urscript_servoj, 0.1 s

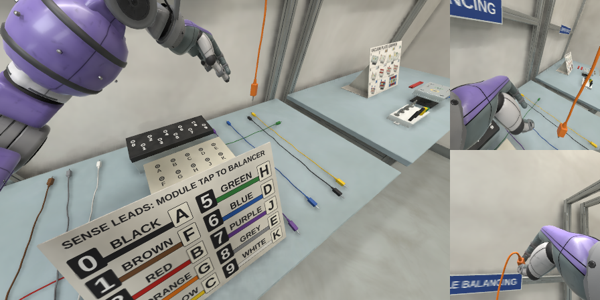R joints 159 24 -80 38 -72 57 -156, 586 -113 804, 50 64 -58, 76 0 65, 1, tips 15 35 124, 16 58 125, 7 45 63, -10 43 56. L joints 102 34 -54 99 73 -71 69, 558 -2 366, -6 -64 -77, -100 9 0, 15, tips 15 -25 125, 15 -67 125, 6 -43 75, -10 -40 66. Torso joints 469. Base. Head 0 46. Camera 149 0 509, 70 0 -72, 0 -100 0
servoj([2.7815, 0.4133, -1.3921, 0.6692, -1.2537, 0.9937, -2.7177]) # right
rq_move(251) # right
set_thumb([0.015, 0.035, 0.124]) # right
set_index([0.016, 0.058, 0.125]) # right
set_middle([0.007, 0.045, 0.063]) # right
set_ring([-0.010, 0.043, 0.056]) # right
servoj([1.7759, 0.5912, -0.9438, 1.7274, 1.2753, -1.2344, 1.2003]) # left
rq_move(215) # left
set_thumb([0.015, -0.025, 0.125]) # left
set_index([0.015, -0.067, 0.125]) # left
set_middle([0.006, -0.043, 0.075]) # left
set_ring([-0.010, -0.040, 0.066]) # left
set_torso([0.469])
set_base([0.000, 0.000, 0.0000])
set_head([0.0007, 0.7993])

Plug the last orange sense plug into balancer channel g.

servoj([2.7817, 0.4128, -1.3918, 0.6682, -1.2536, 0.9942, -2.7180]) # right
rq_move(255) # right
set_thumb([0.017, 0.049, 0.120]) # right
set_index([0.018, 0.046, 0.121]) # right
rq_move(216) # left
set_thumb([0.015, -0.026, 0.124]) # left
